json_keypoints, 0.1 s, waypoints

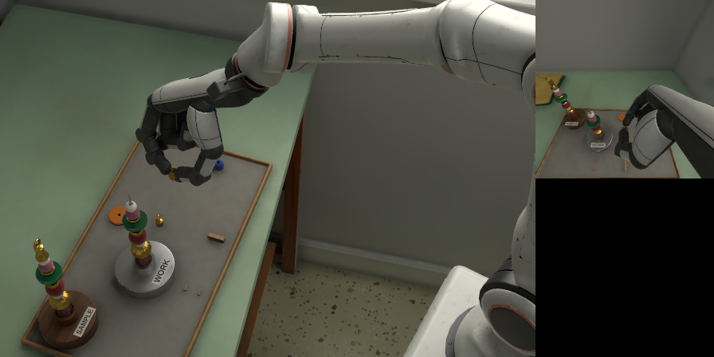R 588 42 173, -7 47 -88, 99 -10 -13, 2, tips 25 51 155, 26 82 157, 9 64 89, -15 61 79, -32 59 72. Base. Camera 102 588 1144, 30 -51 -80, -86 -52 0
{"arm": {"points": [596.6, -14.6, 278.4, 577.6, 42.8, 174.2, 598.9, 40.6, 171.3], "thumb": [24.8, 50.6, 154.6], "index": [26.1, 82.5, 156.9], "middle": [9.3, 64.4, 89.2], "ring": [-14.7, 60.9, 79.5], "little": [-31.5, 59.4, 72.5]}, "base": [0.0, 0.0, 0.000]}

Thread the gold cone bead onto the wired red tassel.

{"arm": {"points": [602.6, 42.8, 327.1, 586.3, 101.4, 223.1, 605.9, 98.5, 220.3], "thumb": [25.7, 58.5, 151.4], "index": [26.5, 75.5, 152.9], "middle": [9.3, 63.6, 89.8], "ring": [-14.1, 60.6, 79.8], "little": [-30.9, 59.3, 72.4]}, "base": [0.1, 0.0, 0.000]}
